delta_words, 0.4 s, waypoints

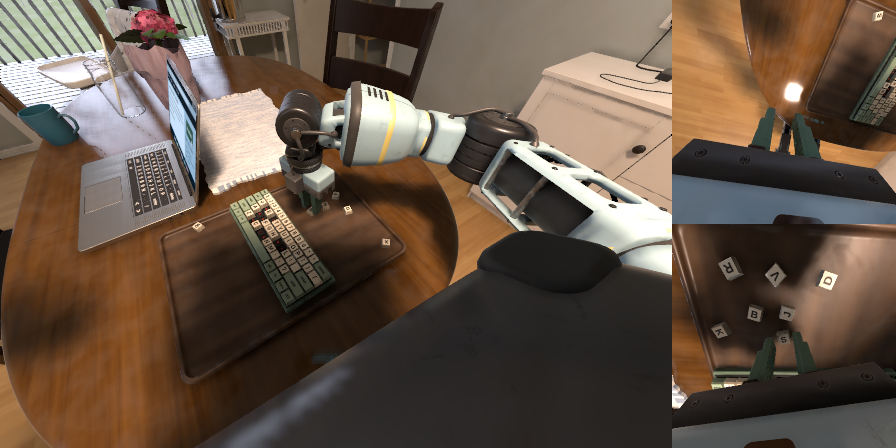R -59 394 359, 0 100 0, 75 0 -66, 25. L -355 170 26, 1 100 -1, 81 0 58, 25. Base. Camera 429, 0 79 61, 100 0 0

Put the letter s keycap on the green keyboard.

R down 10 L right 0
